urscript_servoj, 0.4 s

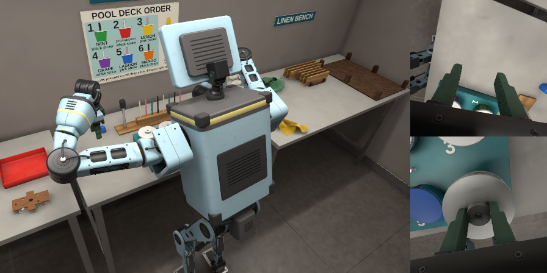R joints 128 26 -104 138 95 -74 113, 277 -81 131, 0 1 -100, -6 -100 -1, 30. L joints 142 85 -97 124 -73 109 -44, 331 409 265, 0 0 -100, 100 6 0, 46. Torso joints 457. Base. Camera -671 648 1086, 59 -49 -64, -58 -81 9
servoj([2.2261, 0.4527, -1.8221, 2.4081, 1.6659, -1.2901, 1.9637]) # right
rq_move(186) # right
servoj([2.4865, 1.4800, -1.6852, 2.1684, -1.2684, 1.9037, -0.7736]) # left
rq_move(148) # left
set_torso([0.457])
set_base([0.000, 0.000, 0.0000])

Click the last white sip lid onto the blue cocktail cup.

servoj([2.2428, 0.3767, -1.7700, 2.3474, 1.7278, -1.3070, 1.9762]) # right
rq_move(213) # right
servoj([2.4855, 1.4815, -1.6861, 2.1661, -1.2702, 1.9032, -0.7777]) # left
